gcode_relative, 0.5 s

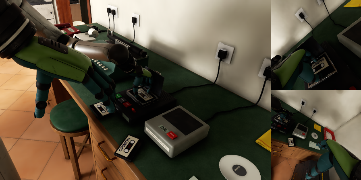R 439 -130 326, 0 0 -100, 90 43 0, 96, tips 15 -12 123, 21 106 124, 4 106 125, -13 107 122, -28 104 102. L 534 319 66, 0 0 -100, -75 -66 0, 29, tips 15 -15 124, 15 -76 125, 7 -44 71, -10 -41 63, -21 -39 57. Camera 574 -406 548, -8 83 -54, 99 11 2

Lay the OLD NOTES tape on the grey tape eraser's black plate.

T2 G91 G1 X6.2 Y-15.0 Z48.4 A0.0 B0.0 C0.0 S14.4
T2 M100 (middle) 0.0 -0.1 -5.7
T2 M100 (ring) 0.2 -0.8 -5.3
T2 M100 (little) -0.8 -1.1 -2.9
